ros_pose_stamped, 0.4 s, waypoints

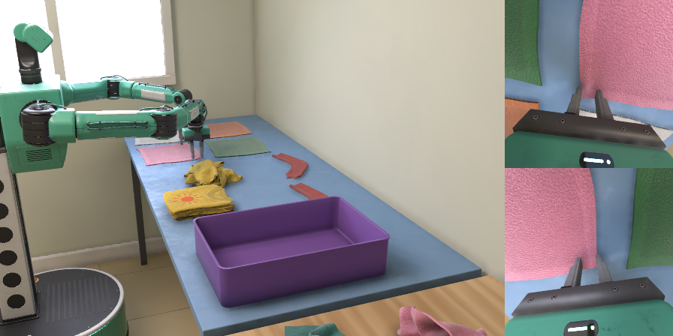R 661 69 15, 0 0 -100, 100 0 0, 27. L 656 284 16, 0 0 -100, -100 0 0, 25. Base. Camera 187 -2063 740, 30 89 -34, 94 -33 -2
right_pose: {position: {x: 0.6613, y: 0.0688, z: 0.0154}, orientation: {x: 0.707, y: 0.708, z: 0.000, w: 0.000}}
right_gripper: {position: 0.0270}
left_pose: {position: {x: 0.6563, y: 0.2844, z: 0.0155}, orientation: {x: -0.707, y: 0.707, z: 0.000, w: 0.000}}
left_gripper: {position: 0.0254}
base: {forward: 0.0000, left: 0.0000, turn_left: 0.000}

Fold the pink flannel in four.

right_pose: {position: {x: 0.6569, y: 0.0687, z: 0.0125}, orientation: {x: 0.707, y: 0.708, z: -0.001, w: -0.001}}
right_gripper: {position: 0.0155}
left_pose: {position: {x: 0.6520, y: 0.2847, z: 0.0122}, orientation: {x: -0.707, y: 0.708, z: 0.003, w: 0.002}}
left_gripper: {position: 0.0158}
base: {forward: 0.0001, left: 0.0002, turn_left: 0.000}
